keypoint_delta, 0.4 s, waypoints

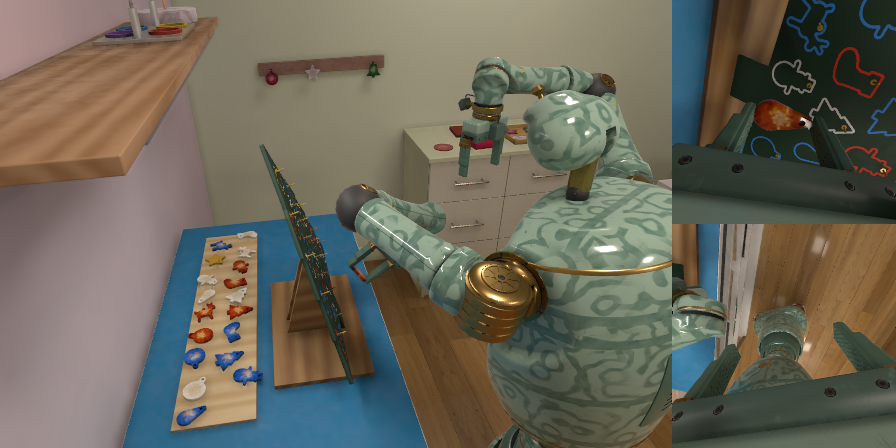R 334 462 1085, -2 100 -1, 80 2 59, 110. L 34 694 984, -80 59 -15, -55 -81 -21, 65. Base. Camera 862, -2 49 87, 100 4 0

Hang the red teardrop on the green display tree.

R499499500 L488558534490438517446442491 B500500500
